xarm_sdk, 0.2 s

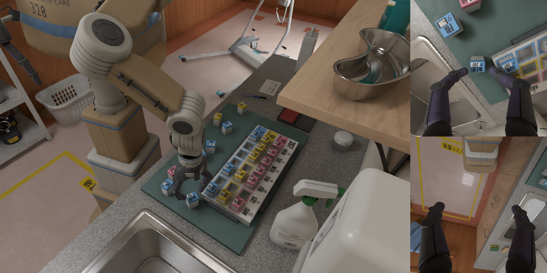R 284 -14 1274, 0 0 -100, 0 100 0, 126, tips 0 -74 146, 0 74 147. L 281 479 991, -1 0 -100, -76 65 1, 39, tips 0 28 146, 0 -28 146. Base. Camera 671 660 1640, -67 -25 -70, -35 94 1
right.set_servo_cartesian([284.1, -13.7, 1273.9, -179.9, -0.1, -180.0])
right.set_gripper_position(850)
right.move_thumb(0.0, -74.4, 146.1)
right.move_index(0.0, 73.6, 146.7)
left.set_servo_cartesian([281.4, 479.0, 990.9, 179.6, -0.1, -130.2])
left.set_gripper_position(265)
left.move_thumb(0.0, 27.9, 145.7)
left.move_index(0.0, -27.9, 146.3)
base.move(0.0, 0.0, 0.0)

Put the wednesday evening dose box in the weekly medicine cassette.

right.set_servo_cartesian([283.5, -11.9, 1274.2, -179.8, 0.0, -180.0])
left.set_servo_cartesian([282.2, 477.8, 987.6, 179.6, -0.2, -130.8])
left.set_gripper_position(264)
left.move_thumb(0.0, 28.0, 145.6)
left.move_index(0.0, -27.2, 146.2)
